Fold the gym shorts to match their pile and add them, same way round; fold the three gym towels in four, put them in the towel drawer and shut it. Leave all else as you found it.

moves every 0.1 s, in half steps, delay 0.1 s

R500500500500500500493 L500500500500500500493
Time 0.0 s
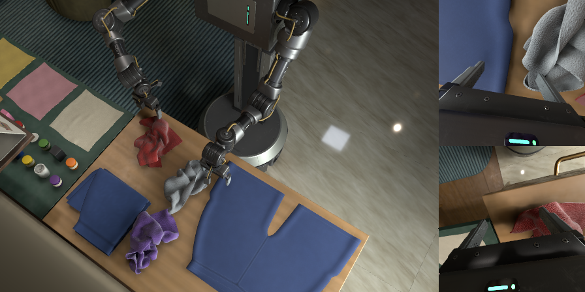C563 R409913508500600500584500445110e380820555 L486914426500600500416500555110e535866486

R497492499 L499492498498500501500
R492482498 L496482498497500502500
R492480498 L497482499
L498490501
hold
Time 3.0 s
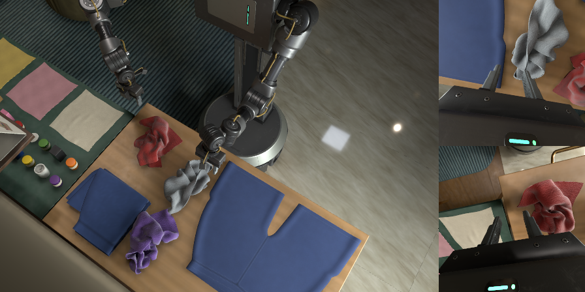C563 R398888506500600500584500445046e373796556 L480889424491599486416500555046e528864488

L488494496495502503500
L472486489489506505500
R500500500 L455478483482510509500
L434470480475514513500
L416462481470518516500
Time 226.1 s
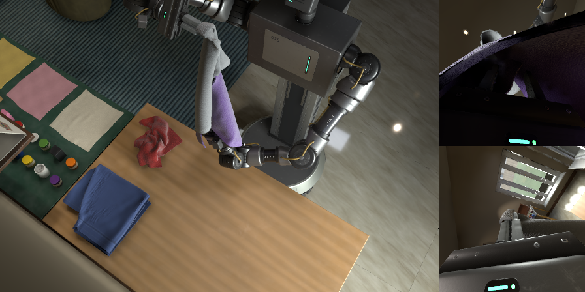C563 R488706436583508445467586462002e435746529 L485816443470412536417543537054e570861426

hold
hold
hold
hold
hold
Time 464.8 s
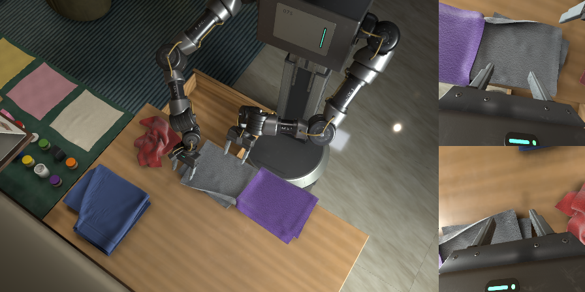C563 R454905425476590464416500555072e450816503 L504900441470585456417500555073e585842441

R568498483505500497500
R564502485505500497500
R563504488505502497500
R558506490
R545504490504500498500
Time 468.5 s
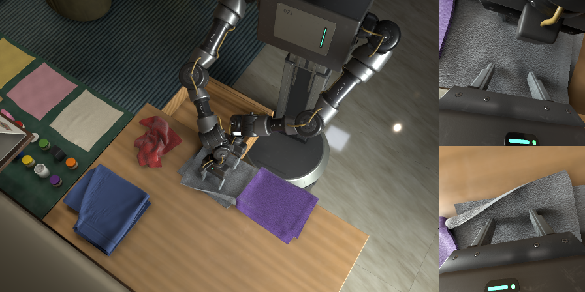C563 R480920420480593468417501555072e468825491 L496919443471585455416500555064e575838446

R505506497500500500490 L507506496500500500492
R509506495500500500492 L510506493
R511506494502500499490 L512506492502500499492
R510506493 L513506491501500497500
R510506493500498500490 L512506492501500497492
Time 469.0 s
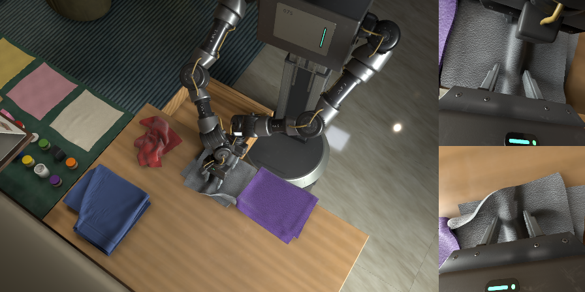C563 R482920419479593469417500555049e470826490 L498919442470585456416499555048e577839445

R511506494 L512506492
R507506496500500500493 L512506492500500500492
R509506495 L512506492
R508506494502500499490 L512506492499500498490
R510506493 L513506491501500497500
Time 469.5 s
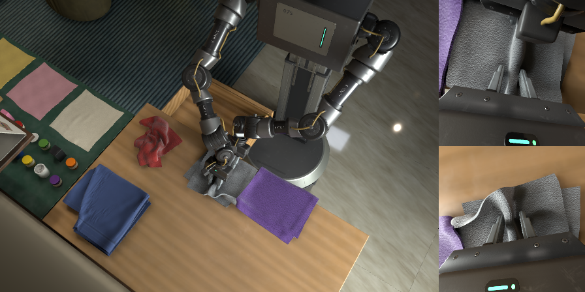C563 R484920418479593468416500555026e472826489 L500919441470584455416499555026e579839443

R510506493500500500493 L512506492501500497493
R510506493 L512506492e503496494
R508506494499500498491 L512506492499500498491
R510506493 L513506491
R510506493502500499494 L513508491502500499493
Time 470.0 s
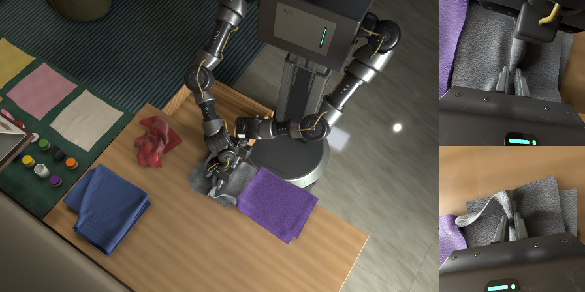C563 R486920417480593468416500555013e474826488 L502919440470584455417500555013e580838441

R508506494500500500494 L510508493502500499493
R504506495500500500494 L507508496501500497494
L505508497501500497495
L504508500501500497495
hold
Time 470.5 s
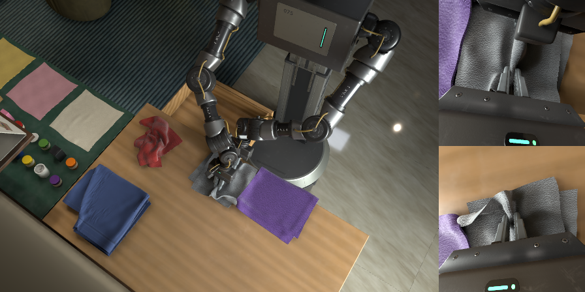C563 R487920416479593469416500555011e475826487 L503919438470584455416500555010e581839440

hold
hold
hold
R501498497 L504500500
R501490497 L504492500
R502478495 L504482500
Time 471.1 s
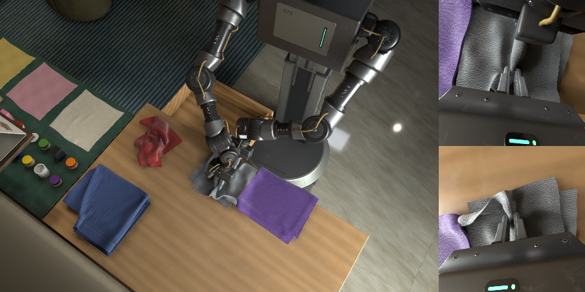C563 R487919416479593469416500555011e474825487 L503918438471584455416500555009e581839440

R503466494 L504470500502500499500
R508458494 L506460499
R512454494 L510458497
R517454494 L515456494e512500489
R519456493 L519456493
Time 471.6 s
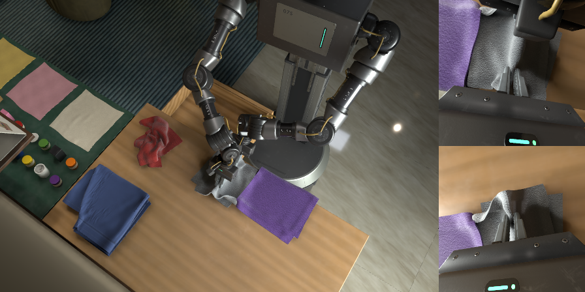C563 R489908414480593469416500555010e472821485 L505908438471585456416500555009e585839437

R522456491 L523456493
R525458492 L526460493
R528460492 L528460492e526530516
R529464492 L528464492e529540530
R531466491 L531468491e530552545
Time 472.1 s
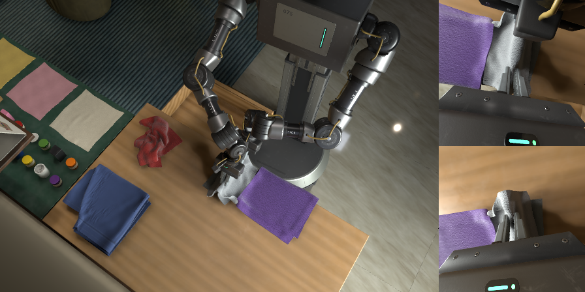C563 R497897412480593469416500555010e474816481 L512897435471585456416500555009e592846440

R533468490 L533468490e528558562
R537470488 L535470489500500500500e525562579
R538472487 L537472490e524556586
R538474487 L542474490e524548582
R539476489 L541478488e524536569
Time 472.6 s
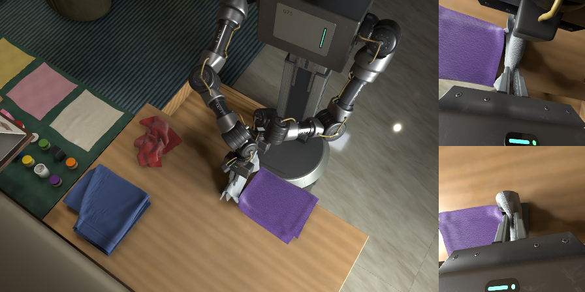C563 R505890409480593469416500555010e481813476 L521890432471585456416499555009e599860459

R538480487 L539482489e525528552
R534486487 L535486489e523522540
R528490490 L528488492e520514526
R520494494 L520492494e515510517
R510496497
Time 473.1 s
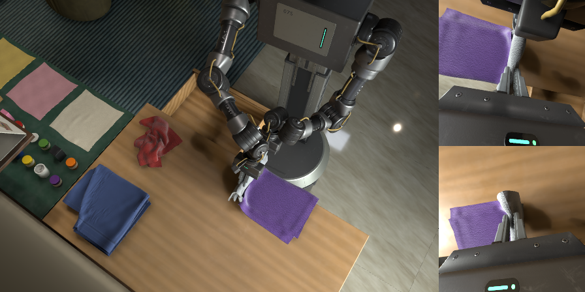C563 R514886406479593469416500555010e488811473 L530886429471585456416500555009e604865469

L503500501
R500500500
R500500500
hold
hold
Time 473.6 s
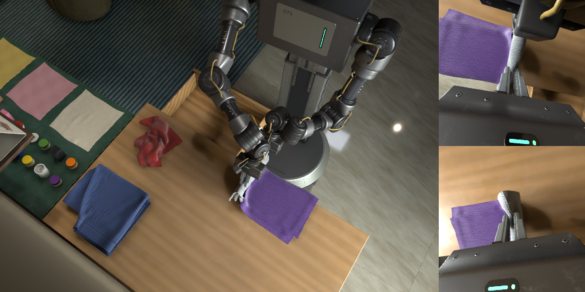C563 R514886406480593469416500555010e488810472 L530886429471585456416500555009e605865469

hold
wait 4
R502498499498498496500 L503498501498498496500
R502496499496498493500 L504498498496496493500e496500502
R502496499493496490500 L505496497494494489500e498498496
R503494496491494487500 L507496496493492486500e496496493
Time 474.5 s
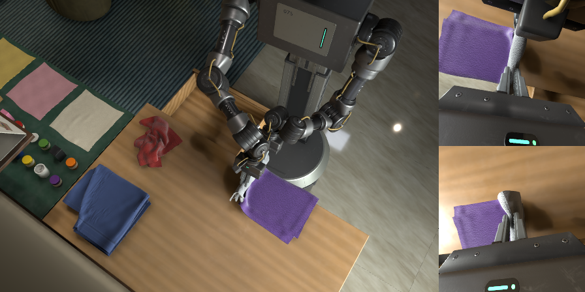C563 R514886406484593466416505553010e485811474 L530886429475585453415505553009e604865469

R504492495490492485500 L511496494493490481500e493494490
R505490497489492483500 L512496494492488480500
R505490497486492482500 L512494494492488480500
R504490495488492481500 L511494494491488482500e489490483
R504492495489492483500 L509492495491488482500e510486450
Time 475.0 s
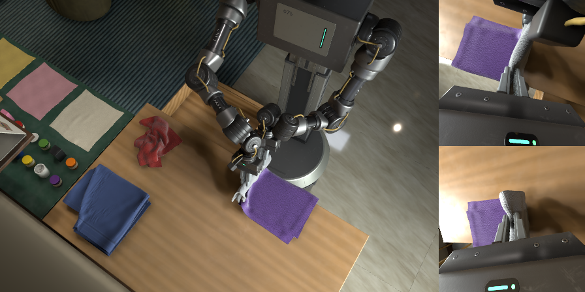C563 R516883405501590456414523545010e474814480 L533885427496583444412524542009e601863466

R504492495490494485500 L509494495494490483500e527478416
R504494495493496490500 L505494497495492487500e526466401
R503494496494496492500 L507498496496494493500e519454398
L510502497e514462427
L508504498501500497500e508482467
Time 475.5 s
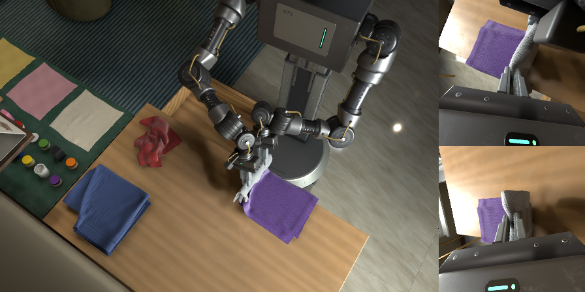C563 R517882405509587452414532541010e469816485 L535884426506581441412532536009e606855444

hold
hold
hold
hold
hold
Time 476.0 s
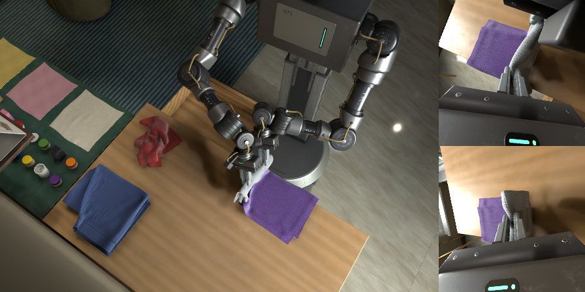C563 R517882405509587452415532541010e469816485 L535884426506581442413533536009e606854443

R499498498
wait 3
R497504499 L501508502
R497510499 L499518503
R497516499 L499528503
R496520500 L499534503502498499500
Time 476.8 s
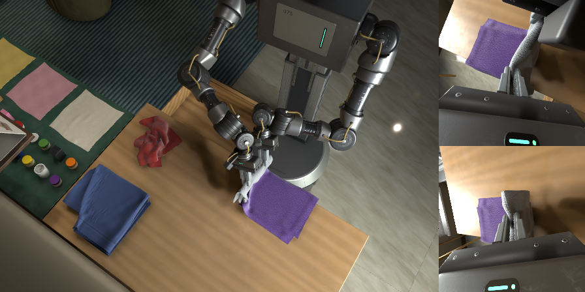C563 R517884405510587452415532541010e469817485 L535887426506581441413533536009e606854443

R494522501 L500536504
R492522502 L498534505504500498500
R490520503 L495528507
R484518504 L492520511503500501500
R478516509 L481512516504500503500
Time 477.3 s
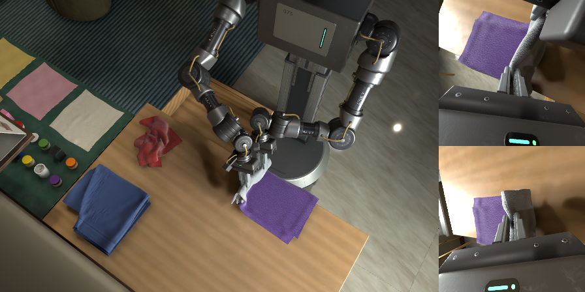C563 R515890406510587452415532541011e469820487 L533895427507582443413533536009e606855444

R469514514 L471510522504502503500
R466514517 L465510527504502503500
R466516517 L466510526504502503500
R468520517 L469512523504502503500
R472522515 L473514521504502503500
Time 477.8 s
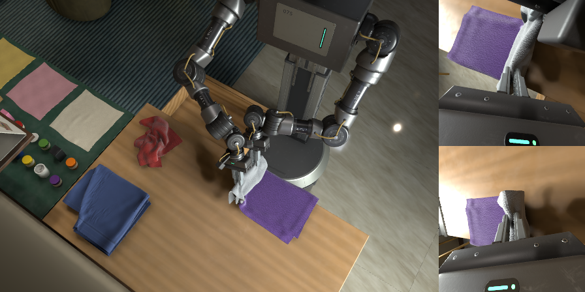C563 R508895410510587452415532541010e463822493 L525897432504583444413530538009e599855448

R475524513 L476518519504502503500
R475526513 L476520519505502502500
R474526516 L475522517506502503500
R474526516 L473522518505502504500
R476526515 L474522520505504504500
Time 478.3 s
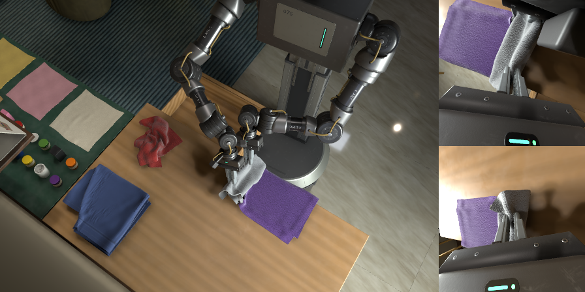C563 R502901414509587452415532541010e460825498 L519902436502585447412527540009e595855452

R478526514 L474524520505504504500
R478528514 L476526519506504503500
R478528514 L473526518505504504500
R480526513 L473526518505504504500
R480524513 L474526520505504504500
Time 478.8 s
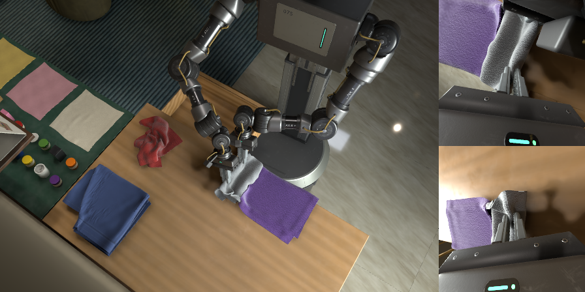C563 R496908418509587452415532541010e458828502 L513909441498586450413523543009e590855456

R480526513 L474524520507504505500
R480526513 L473524518507504505500
R481522512 L475520517507504505500
R483518511 L479518515
R488514508 L482514514504502503500
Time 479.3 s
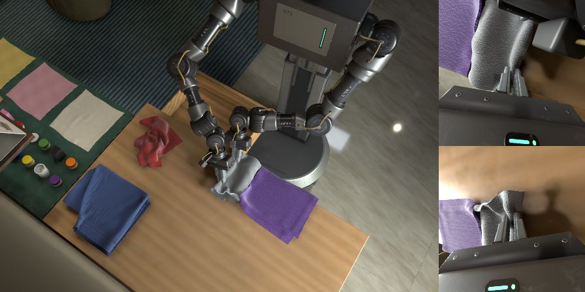C563 R491915421509587452415532541010e456830506 L506915445493589454413518547009e586855460

R492512506 L487510509504502503500
R495508503 L494506505
hold
hold
hold
hold
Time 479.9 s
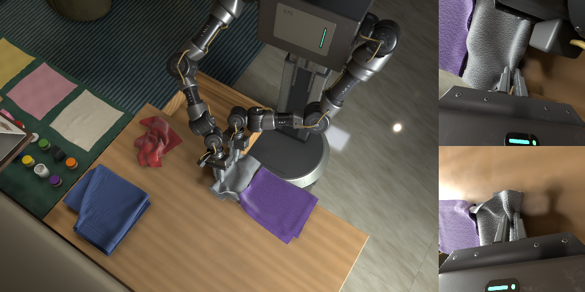C563 R490916422509587452415532541011e456830507 L505916446492589455414517547009e585854461

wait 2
Le501496493
R496500502 L498502501
R493500504 L495502503504500503500
R488500504 L491500505
R488500504 L491500505504502503500
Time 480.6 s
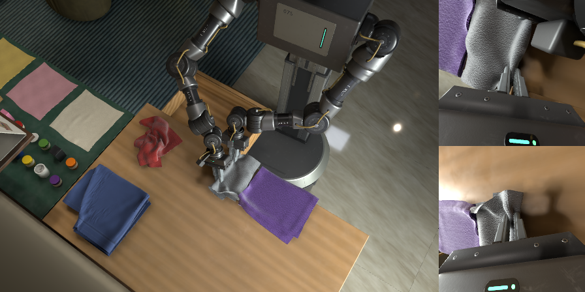C563 R489916423509587452415532541011e455830508 L504916447492589456413515548009e584854461

R487500505 L491500505504502503500
R488500506 L491500505505502502500
R491500505 L493500504e496496497
R494500501
hold
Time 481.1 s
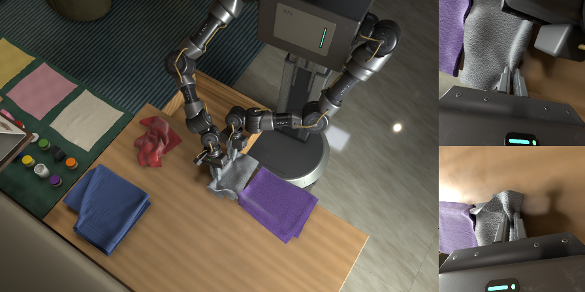C563 R486916424509587452415532541011e454830509 L502916447490590458414514549009e583853461

hold
hold
R498496501500500500510 L496500502504502503510
R494494501501500502521 L495498503505502504523
R492494502 L495496503505502504500
R495496503501502502500 L494496501504502503500e496496497
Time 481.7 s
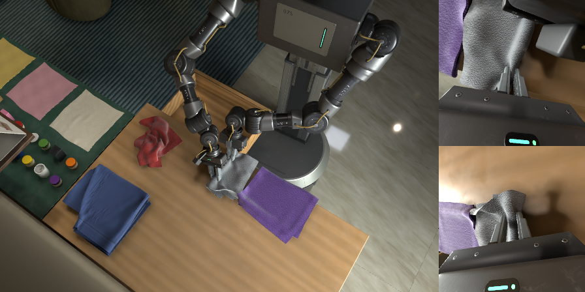C563 R485915424509587452414531541032e453829509 L501915448488591460414511550031e584854461

hold
hold
R501500502
hold
hold
hold
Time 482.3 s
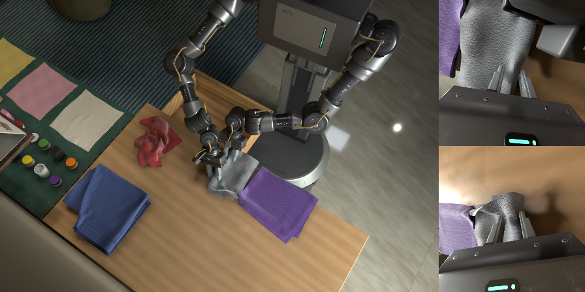C563 R485914424508587452415531542032e453829510 L501915448488591461414510551032e583853461

hold
Le492492493
Le487488489
L498498501502500499500e486486487
R496500502 L496500502503500501500e487488493
R491498505501500502500 L489498506504502503500e490492498
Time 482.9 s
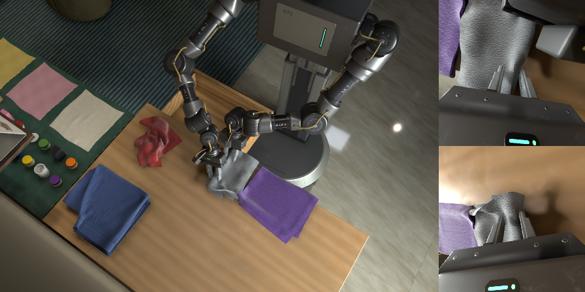C563 R484914425508587452415531542032e453829510 L500915448487592462415509551032e581850458

R488500508 L490500507504502503500e490492498
L494500505e486488494
Le483482489
Le482480487
R493498504 L495498503504500500500
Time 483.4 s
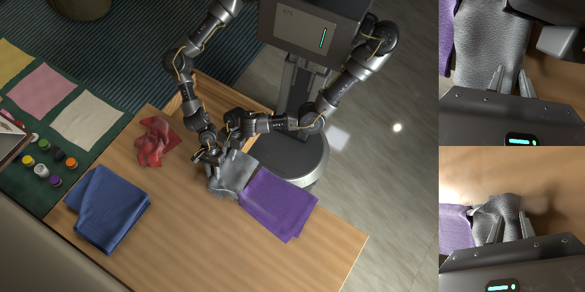C563 R483914426507588453414530542032e452828511 L499915449486592463415508552032e577847456

R481498512501502502500 L482498509508502503500e480482497
R472496516502502504503 L474498516512504505503e479480495
R473496518502502504500 L470496516514506509500e485482492
R478494514503502505506 L475494513514506509506e494490492
R486492507505502506500 L485492506510504506500
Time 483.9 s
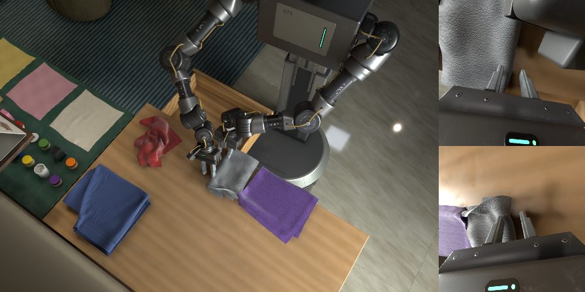C563 R477913429503589454414526544038e449827513 L492914452479594474417497555038e573843455

R494486501506504508507 L494488501505502506507
R498480496505504509500 L498482496
R499474498506504511507 L500476496501502502507
R497470499507504510500 L498470496
R496464497507506510506 L498466496499500503505
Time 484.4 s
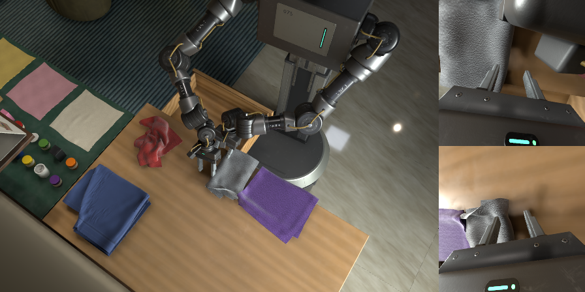C563 R476908429495591459414517548052e449823509 L492909452477594476418494557052e574843454

R498464496507506510500 L499466498
R500468496506504508500 L501470497498500501503
R502476495503502505500 L501476497
R501484497502502504500 L501484497500500500500
hold
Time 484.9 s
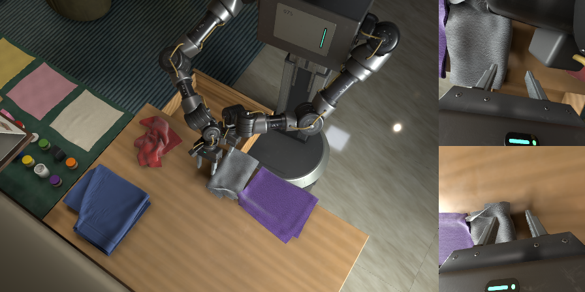C563 R476901428488592462415510552058e450820505 L492902451476594475418494556060e575843454

R500498500500500500503
hold
L501500502
hold
hold
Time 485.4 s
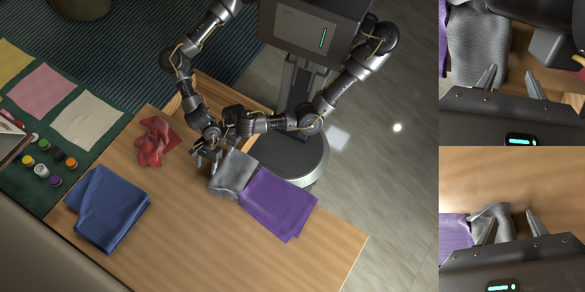C563 R476901428488592462415510552061e450820504 L492902451476594475418494556060e575843454

hold
Le493488490
Le485472479
Le478460471
L500500500e478458471
Le476456472
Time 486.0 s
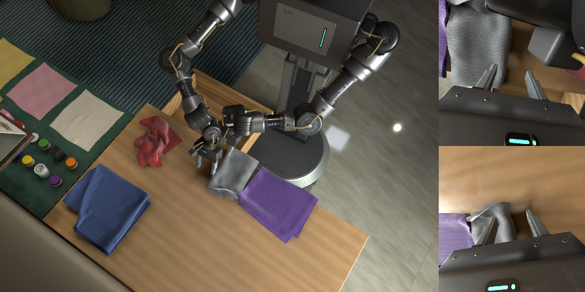C563 R476901428488592462415510552061e450819504 L492902451475594475418494556060e571837449

Le477454473
Le481462481
L502500499
L502500499
hold
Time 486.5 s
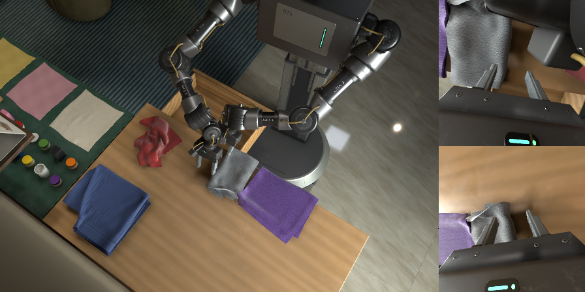C563 R476901428488592462415510552061e450820504 L492902451476594475418494556060e567829445

hold
B500500501
B500500509
B500500524
R504500498 B500500541
L505500496 B500500554
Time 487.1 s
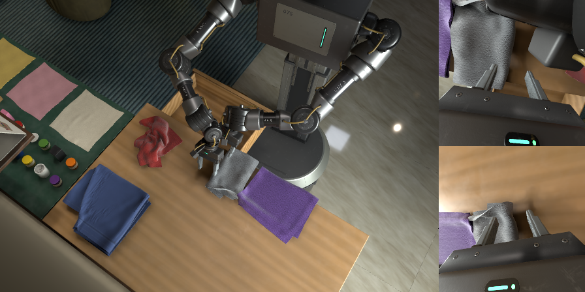C563 R480901424490592462413511548061e452820496 L496902447477594474415494553060e573829445

R507498495 B501500563
B501500569
L500498500 B500500572
R501500502 B500500570
B501500562
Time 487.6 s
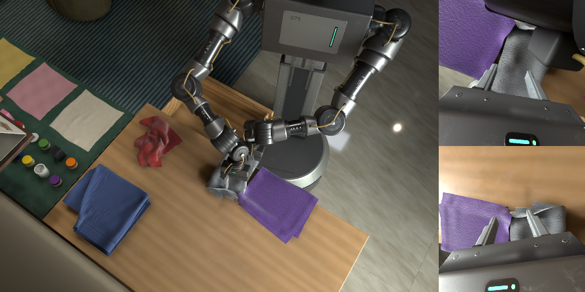C563 R513901402500592461404510525061e468820465 L522902428484594469405494530060e598829445

B501500555
B501500542
R496500500 B501500528
L496500502
R494500502500500500500
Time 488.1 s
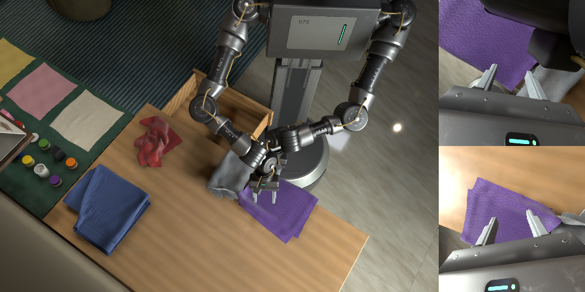C563 R536901392506592461401510509061e479820450 L540902420489594467401493515060e610829448

hold
hold
hold
L502500500
hold
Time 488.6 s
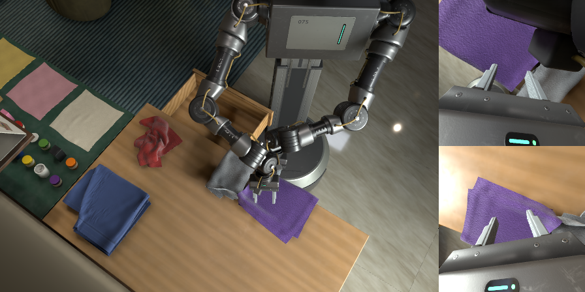C563 R535901393506592461401510509061e479820450 L539902420489594467401494515060e610829448

hold
hold
R502500496500504500500 L510500496498504500500
R504500492500510502503 L522500491494508500503
R506502488502518504500 L536502485490514500500
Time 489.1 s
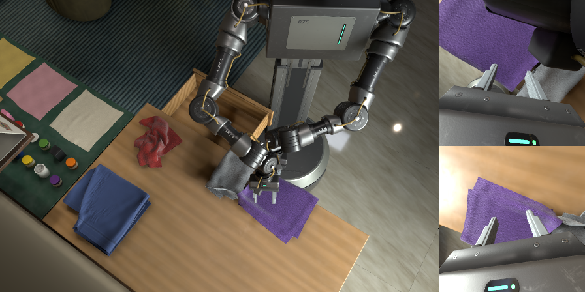C563 R535901392505592461401510511061e480820449 L541902420488593466402494517060e613830447

R508504484502522506505 L542502483490520502506
R508508484502526506500 L545504481488522502500
R506510484502528506503 L543508481486524502503
R504512486502530506500 L540512483484526502500
R504514486502530506500 L536512485484526502500
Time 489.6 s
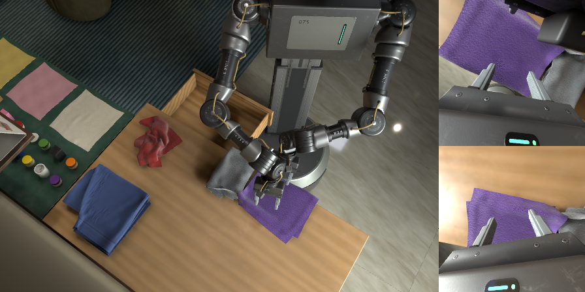C563 R537903388491593464407505536069e492821446 L552904415479588458408496538069e631831442

R504518490502530506500 L530514487484526502500e555484480
R502520492502528506503 L522516487486524500503
R502522494502522504500 L516520490490518500500
R500526496500514504500 L510524492492512502500
R500536498 L508534496
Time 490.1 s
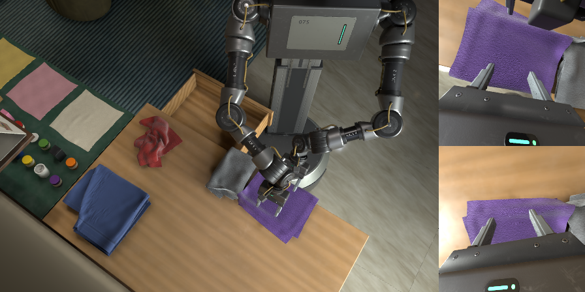C563 R537908386480593469416501554072e505823444 L557908412470584454416500554072e641828438

R502544498 L508542496
R502544498 L504542498
R502540500 L502538500
R500530500 L500528500e488506506
R498522500 L500522502
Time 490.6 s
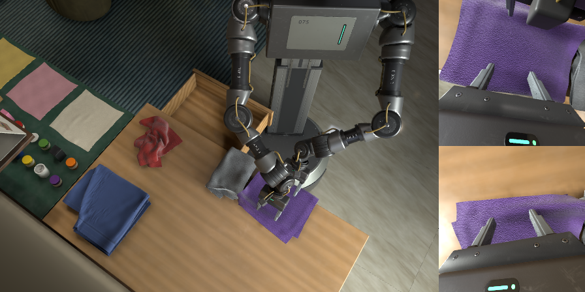C563 R537918385479593469417500555072e510827446 L559918411469583453416500555072e640832441

L500510500
hold
R500508500
hold
hold
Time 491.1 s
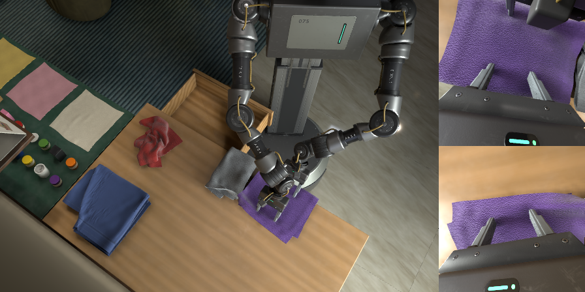C563 R537920385479592468417500555071e511828446 L558919411469582453416500555072e640832441

R496506502502500498492 L498506502502500498492
R494506504502500498490 L494506504502500498490
R492506506500500500490 L492506506502500498490
R490506508500500500490 L492506506502500500490
R488508508502500500490 L490506506502500500490
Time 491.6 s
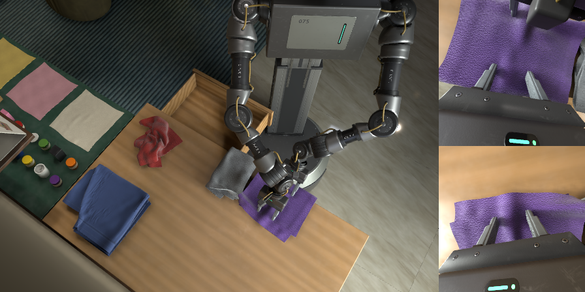C563 R536920386479592468417500555052e508828446 L557919412469583453416500555052e638832441

R488506506502500500490 L492506506500500500490
R488506506 L490506506500500500490
R488508506500500500490 L492506506502500498490
R488506506 L490506506
R490506506502500500491 L490506506502500500490
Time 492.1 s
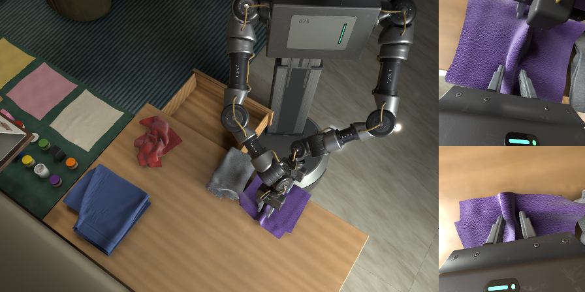C563 R534920388479592468417500555026e505828447 L555919413469583453416500554026e636833442

R488506506 L490506506500502500490
R490508506502500500492 L492506506500502500493
R488508506 L490506506
R488508506500500500492 L490508506502500500492
R486508506 L490506506
